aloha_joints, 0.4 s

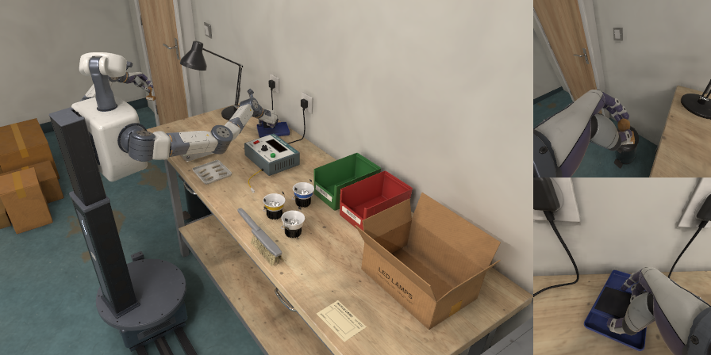R joints 74 8 -64 43 35 -54 82, 830 -64 49, 27 43 -86, 85 -53 0, 40, tips 16 8 124, 15 82 126, 6 44 66, -10 41 58, -21 40 53. L joints -14 56 48 125 59 -76 59, 461 480 184, 49 -37 -79, -73 -67 -13, 20, tips 15 -28 124, 24 -62 125, 6 -64 126, -10 -42 58, -22 -41 53. Torso joints 685. Base. Camera -540 -1699 1161, 53 64 -56, 76 -65 -3
[-0.247, 0.970, 0.830, 2.173, 1.038, -1.331, 1.022, 0.20, 0.015, -0.028, 0.124, 0.024, -0.062, 0.125, 0.006, -0.064, 0.126, -0.010, -0.042, 0.058, -0.022, -0.041, 0.053, 1.283, 0.133, -1.114, 0.757, 0.616, -0.938, 1.425, 0.42, 0.016, 0.008, 0.124, 0.015, 0.082, 0.126, 0.006, 0.044, 0.066, -0.010, 0.041, 0.058, -0.021, 0.040, 0.053, 0.685, 0.000, 0.000, 0.000]

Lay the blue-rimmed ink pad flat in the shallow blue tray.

[-0.247, 0.970, 0.831, 2.174, 1.038, -1.331, 1.023, 0.05, 0.015, -0.035, 0.123, 0.023, -0.059, 0.125, 0.007, -0.060, 0.123, -0.011, -0.042, 0.059, -0.021, -0.041, 0.053, 1.261, 0.140, -1.115, 0.760, 0.598, -0.923, 1.441, 0.27, 0.017, 0.016, 0.124, 0.015, 0.076, 0.125, 0.006, 0.044, 0.066, -0.010, 0.041, 0.059, -0.021, 0.040, 0.053, 0.685, 0.000, 0.000, 0.000]
